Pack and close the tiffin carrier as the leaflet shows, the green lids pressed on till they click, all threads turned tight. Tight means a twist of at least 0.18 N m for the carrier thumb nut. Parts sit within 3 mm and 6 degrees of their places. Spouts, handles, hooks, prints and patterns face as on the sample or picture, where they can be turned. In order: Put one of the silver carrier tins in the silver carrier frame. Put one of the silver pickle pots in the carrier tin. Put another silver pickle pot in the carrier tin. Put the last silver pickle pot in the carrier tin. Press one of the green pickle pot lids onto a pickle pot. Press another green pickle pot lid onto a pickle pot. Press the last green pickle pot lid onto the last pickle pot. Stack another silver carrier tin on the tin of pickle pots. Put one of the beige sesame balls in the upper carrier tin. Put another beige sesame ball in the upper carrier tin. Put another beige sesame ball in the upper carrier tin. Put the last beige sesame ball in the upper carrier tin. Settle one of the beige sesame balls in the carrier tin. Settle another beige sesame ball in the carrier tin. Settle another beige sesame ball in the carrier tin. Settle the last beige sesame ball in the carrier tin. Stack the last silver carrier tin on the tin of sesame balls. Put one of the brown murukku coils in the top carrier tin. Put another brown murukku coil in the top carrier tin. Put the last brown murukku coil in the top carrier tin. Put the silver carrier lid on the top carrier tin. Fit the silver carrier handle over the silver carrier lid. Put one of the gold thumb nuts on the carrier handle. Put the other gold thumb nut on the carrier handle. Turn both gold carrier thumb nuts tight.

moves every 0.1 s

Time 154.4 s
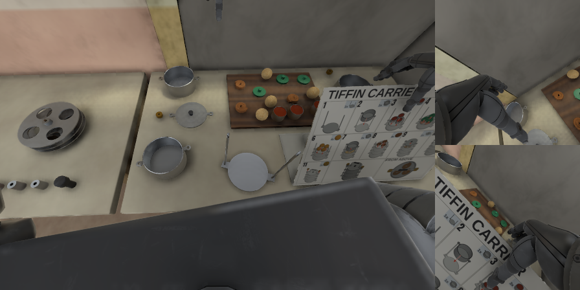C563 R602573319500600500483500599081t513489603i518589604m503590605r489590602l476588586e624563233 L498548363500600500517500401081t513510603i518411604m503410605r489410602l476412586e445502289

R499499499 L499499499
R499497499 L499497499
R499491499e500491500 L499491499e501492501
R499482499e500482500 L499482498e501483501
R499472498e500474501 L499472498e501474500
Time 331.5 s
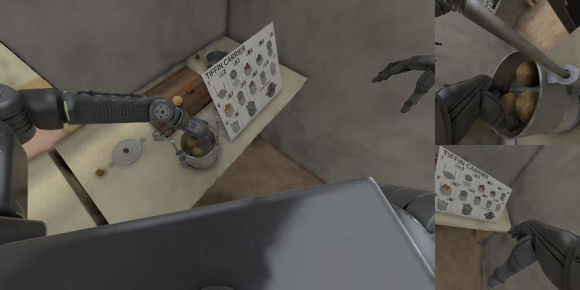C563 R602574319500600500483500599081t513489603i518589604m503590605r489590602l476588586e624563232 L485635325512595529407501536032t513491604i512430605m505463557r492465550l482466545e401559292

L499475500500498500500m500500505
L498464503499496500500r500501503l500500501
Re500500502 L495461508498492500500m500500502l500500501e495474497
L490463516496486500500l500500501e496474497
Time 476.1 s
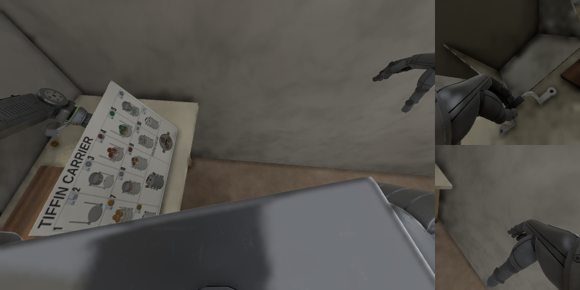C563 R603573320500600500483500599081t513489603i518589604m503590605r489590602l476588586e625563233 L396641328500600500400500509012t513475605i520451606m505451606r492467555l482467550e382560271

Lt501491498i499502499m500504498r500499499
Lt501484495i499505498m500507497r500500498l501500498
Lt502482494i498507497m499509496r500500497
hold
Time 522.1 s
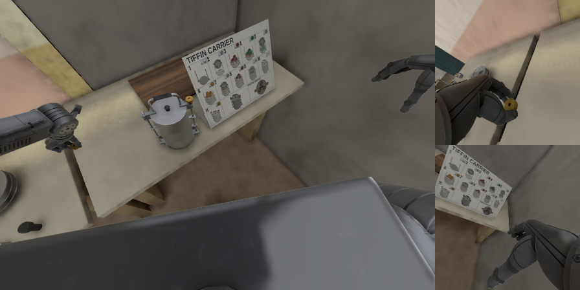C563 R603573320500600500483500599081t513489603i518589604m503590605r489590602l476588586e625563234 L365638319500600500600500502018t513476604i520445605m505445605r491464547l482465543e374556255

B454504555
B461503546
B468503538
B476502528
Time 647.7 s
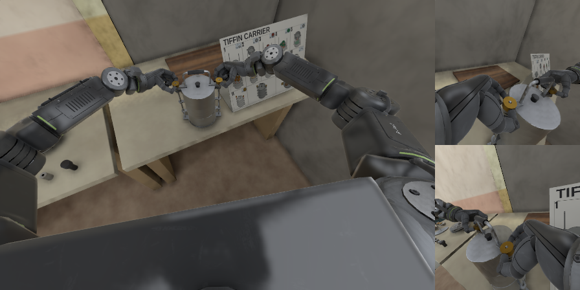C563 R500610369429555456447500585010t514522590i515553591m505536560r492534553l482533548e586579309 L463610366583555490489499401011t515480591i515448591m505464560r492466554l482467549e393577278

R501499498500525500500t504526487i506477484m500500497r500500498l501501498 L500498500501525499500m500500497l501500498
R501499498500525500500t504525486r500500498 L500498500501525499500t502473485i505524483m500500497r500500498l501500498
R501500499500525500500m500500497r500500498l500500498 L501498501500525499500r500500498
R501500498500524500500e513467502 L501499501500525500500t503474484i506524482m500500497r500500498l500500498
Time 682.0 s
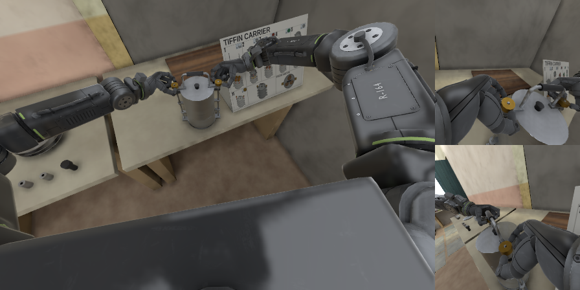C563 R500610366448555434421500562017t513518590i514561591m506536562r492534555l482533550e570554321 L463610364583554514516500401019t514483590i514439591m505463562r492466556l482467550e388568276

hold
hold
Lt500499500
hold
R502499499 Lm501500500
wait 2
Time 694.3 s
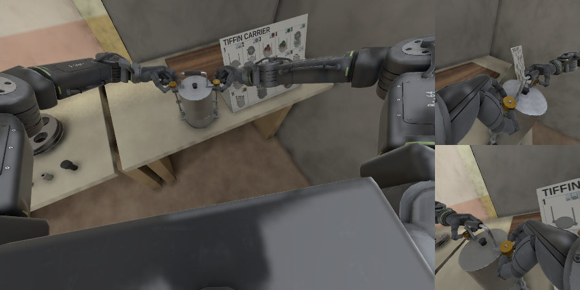C563 R497610366420554473468500595018t514518591i514561592m505537562r492533555l482533550e591553312 L460610364575555463456500410018t514482590i514440592m505463563r492466556l482467550e406557294

R500498500500476500500 L499499497500475500500
R500499500500476500500 L500498497500475500500
R500499500500475500500 L500499497500475500500
R499499499500475499500 L500499497501476500500
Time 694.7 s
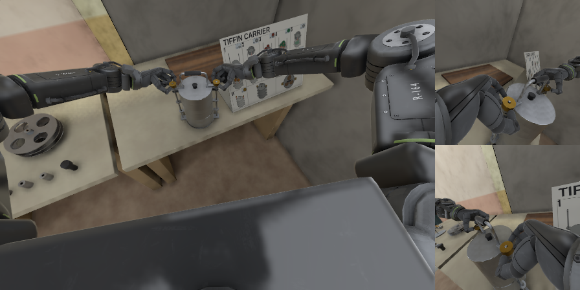C563 R498609366430554454445500583018t514518591i514561592m505537562r492533555l482533550e583551316 L461609365582554484481500402018t514482590i514440592m505463563r492466556l482467550e397554288

R499498499500476499500 L500499497500476500500
R499499499500477499500 L500500497500476500500
R499499498500480500500 L500500497500476500500
R500499498500486500500 L500500497500477500500
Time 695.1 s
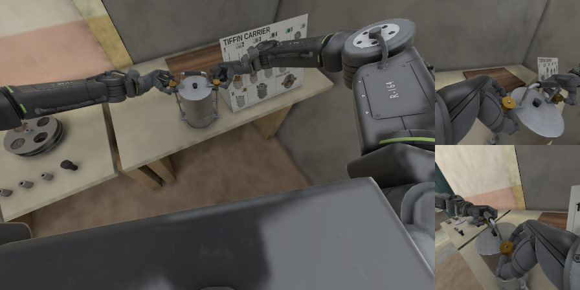C563 R498609366443554439427500568018t514518591i514561592m505537562r492533555l482533550e574552319 L461610365584554505506500400018t514482590i514440592m505463563r492466556l482467550e391554282

L500499497500479500500
hold
L501499498500492500500
hold
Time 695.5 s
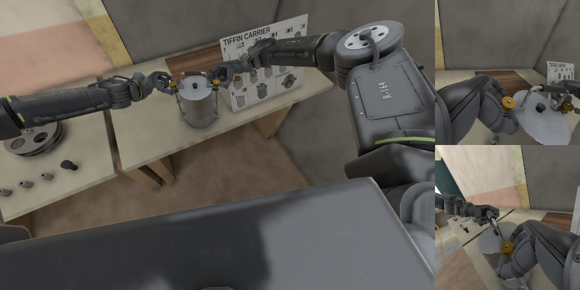C563 R498609365446554436424500565018t514518591i514561592m505537562r492533555l482533550e571553320 L461609365582555517521500402018t514482590i514440592m505463563r492466556l482467550e388557279

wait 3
Rm500499500
hold
hold
L501500499
hold
hold
Rm500500501
hold
hold
R499499497t501503500i501496500 Lt500497500i500504500
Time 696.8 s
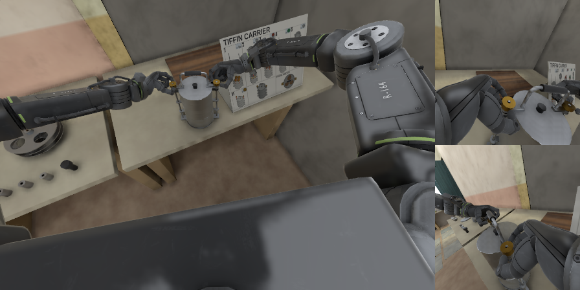C563 R498609365446554436424500565017t513519591i514560592m505536563r492533555l482533550e571553320 L461610365582555518521500402018t514482590i514440592m505463562r492466556l482467550e388558279

R498500497500499500500t501505500i501495500m500501500 L501499498500499500500t501495500i501505500
Ri501495500 Li501505500
R498500497500500500500i500499500 L501499498500500500500t500501500i501505500
R499500497500506500500t500502498i500495498 L501499499500506500500i500505500
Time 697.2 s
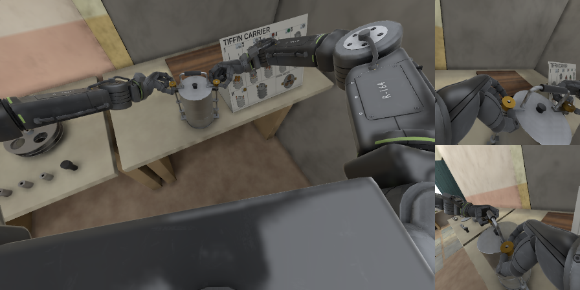C563 R498609365446554436424500565013t514522591i515557592m505537561r492533555l482533550e571554320 L461610365582555518522500402014t514480591i515445592m505463562r492466556l482467550e388558279

R499499497500513500500t501513494i502486493m500500498r500501498l501500498 L501499500501513500500t500497499i500505498
R500499496500519500500t503522489i505479487m500500497r500500497 L501499500501519500500t501485495i502513492m500500498r500500498l500500498
R500499496500522500500t503524488i505478485 L501499499500522500500t503476489i505520486m500500497
R501499497501523500500t504526487i505477485m500500498r500500498l500500498 L501499499500523500500t502480491i504517490r500500497l501500498
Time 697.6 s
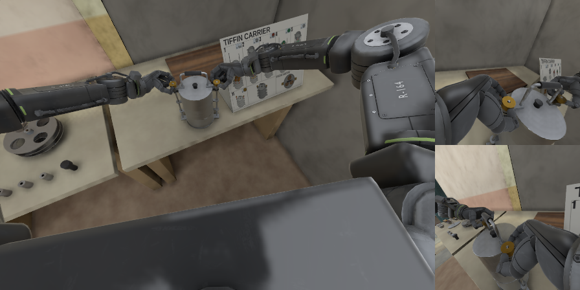C563 R497610365435554446436500577011t514522590i515553591m505538558r492534553l482533548e577551318 L461610365584554503504500400011t515478590i515446591m505463560r492466554l482467548e390555281

R501499497501524500500m500500498r500500498 L500498499500523500500t501486494i503513493m500500497l501499498
R501498497501524500500m500500498r500500498l500500498 L501498499500523501500t500489495i502512494m500500497r500500498
R501498497500524500500t503526485m500500498r500500498l501500498 L501498499500523501500t501486493i503514493r500500498l500500498
R501498498500524500500 L501498499500524501500t501484492i503517491m500500497r500500498l500500498
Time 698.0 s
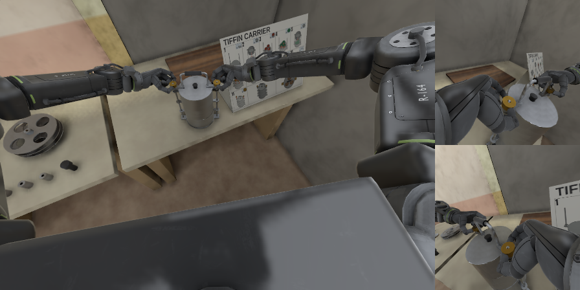C563 R497610365424554464457500590011t513523590i515552592m505541557r492534550l482533546e586551314 L461610364582554483480500402010t515478591i516446591m505463557r492466552l483467546e396553286

R501499498500525500500m500499499r500500498l500501498 L500498499500524500500t501481490i504518490r500500498
R500499498500524500500t504523487i504480485m500499498r500501498 L500499499500524500500t500484491i502516491m500500498r500500498l500500498
R500500499500524500500t505523487l500500498 L499499499500523500500t501481489i504518489m500500498r500500498
R500500499500524500500t506524487i505477483l500501499 L500499499500523500500t501479487i504520488r500499498l500499498
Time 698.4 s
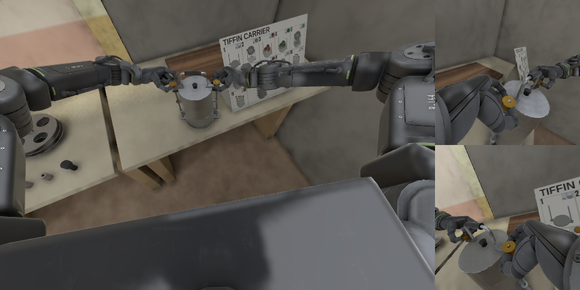C563 R496609366418554483480500598009t512525589i515554593m505539555r492534548l482534544e592555311 L461610364575554463457500410010t516478592i516446590m505463554r492467549l482467544e404555293

R500500499500523500500i505477482m500499499r500501499l500501499 L500498499500522500500t501477485i504522486m500499498l500499499
R500499500500517500500t506522488m500499499 L499499498500517500500
Lt500476484i505522487r499499499l500499500
L499499497
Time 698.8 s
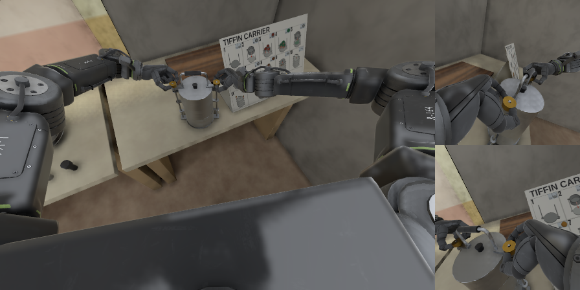C563 R496609366416554497496500600009t511525588i515554593m505539554r492535548l482535543e595562308 L461610365569555452443500418011t517478593i515446590m505462553r492465548l482465543e413560298

Rt508522490i505476481m500499499r500501499
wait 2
Rt506517493i503480486 Lt499479488i503517492r500499499
Rt502506498i501492496 Lt499493497i501507498
Rt500499500i499500500 Lt500501500i500500501r500501500
Rt500498500i499501500 Lt500502500i499499500r500501500
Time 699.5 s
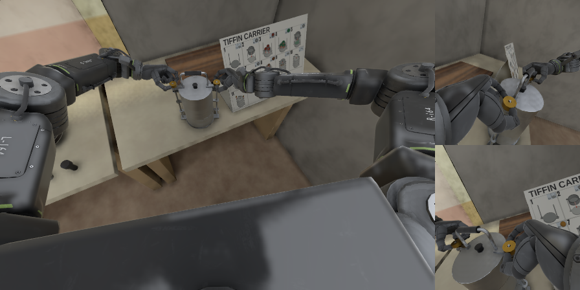C563 R496609366416554498497500600009t510525588i516555594m505538553r492536547l482535543e595563307 L460610365568554451442500419012t517478593i515445591m505462553r491464547l482465543e415561298

R500500501t500498500i499502499 Li500499500
Rt500498500i500502499m500501501 Lt500503499i500498499
Rt500494502i499506499m500500502r500499501l500500501 Lt499506499i499495500m500500501r500500501l500501501
Rt502486503i499511498m500499505r500498503l500499503 Lt497509499i498487500m500501505r500500503l500500502
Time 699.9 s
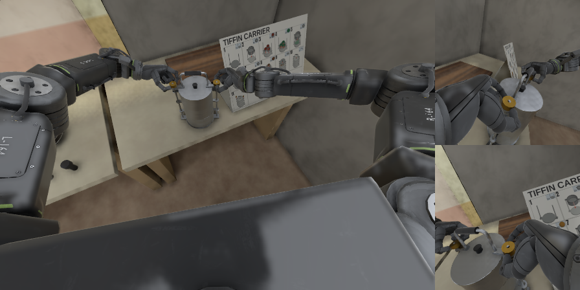C563 R497609367416554498498500600014t510522589i515558593m505538554r492536547l482535543e595563307 L460610364568554451441500419017t517482592i514442590m505462553r491465548l482465543e415561299

Rt502480505i498513499m500498506r500498505 Lt496511500i498486502m500502506r500501503l500502504
Rt502488503m500499506l501498504 Li499490502m500501506r500501506l500501503
Rt502497500m500500505l500500503 Lm500500505
Ri500501500m500500506r500500502 Lt499501500l500500501
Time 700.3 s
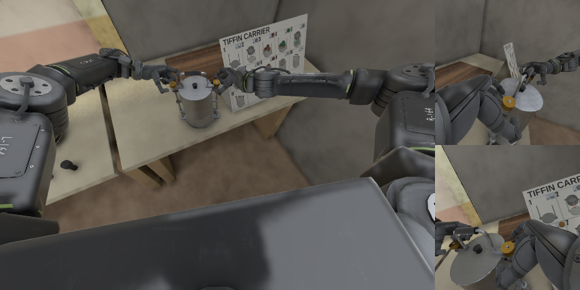C563 R497609367416554498498500600036t512505593i513571592m505536559r492534552l482533547e595563307 L460610364568555451441500419033t513492592i513429593m505464560r492467553l481467547e414561299

Rl500500501 Lm500500503l501500501
Rm500501504r500500502l500500501 Lr500500501
R498499498m500501504r500500503l501499502 L499498499m500500501l500500501
R499499498m500501504r500500502l500500501 L498498499r500500501l500500501
R501497498m500501504l500499501 L496496500l500500501
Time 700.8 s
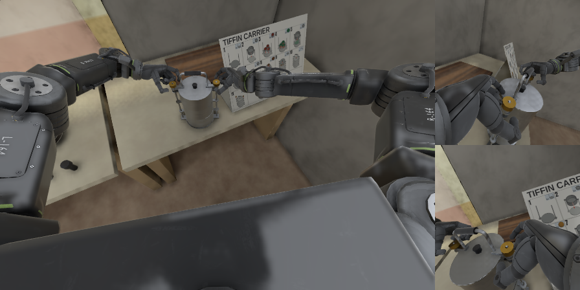C563 R497609367416554498498500600033t513508592i513571592m505536562r492534555l482533550e595563307 L460610364568555451441500419033t513492592i513429593m505464563r492467555l482467548e415561299

R507494499 L492493503l500500501
R513489499 L488489506l500500501
R523481499m501500500 L484480506
R530473499m500499498 L484471504
